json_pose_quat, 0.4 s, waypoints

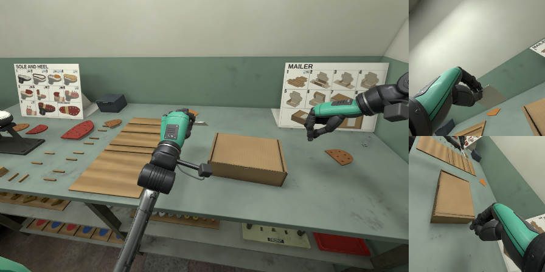R 585 -210 155, 5 7 -100, 50 86 9, 0, tips 15 53 119, 24 46 124, 5 40 119, -10 43 56, -22 42 51. L 544 165 191, 88 1 -47, -47 -6 -88, 0, tips 15 -41 124, 23 -52 125, 6 -52 125, -10 -42 56, -22 -41 51. Base. Head 13 31. Camera 151 19 468, 75 20 -63, 23 -97 -3
{"right": {"position": [0.585, -0.210, 0.155], "rotation": [0.012, 0.257, 0.965, 0.041], "gripper": 0.000, "thumb": [0.015, 0.053, 0.119], "index": [0.024, 0.046, 0.124], "middle": [0.005, 0.040, 0.119], "ring": [-0.010, 0.043, 0.056], "little": [-0.022, 0.042, 0.051]}, "left": {"position": [0.544, 0.165, 0.191], "rotation": [0.357, -0.624, 0.587, -0.373], "gripper": 0.000, "thumb": [0.015, -0.041, 0.124], "index": [0.023, -0.052, 0.125], "middle": [0.006, -0.052, 0.125], "ring": [-0.010, -0.042, 0.056], "little": [-0.022, -0.041, 0.051]}, "base": [0.000, 0.000, 0.000], "head": [0.230, 0.541]}

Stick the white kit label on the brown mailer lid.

{"right": {"position": [0.585, -0.209, 0.155], "rotation": [0.013, 0.257, 0.965, 0.040], "thumb": [0.021, 0.078, 0.103], "index": [0.018, 0.032, 0.116], "middle": [0.004, 0.032, 0.114], "ring": [-0.011, 0.043, 0.055]}, "left": {"position": [0.544, 0.167, 0.191], "rotation": [0.357, -0.624, 0.586, -0.373], "thumb": [0.016, -0.050, 0.121], "index": [0.022, -0.046, 0.123], "middle": [0.005, -0.047, 0.122], "ring": [-0.011, -0.042, 0.056], "little": [-0.021, -0.041, 0.051]}, "base": [-0.001, -0.020, -0.004]}
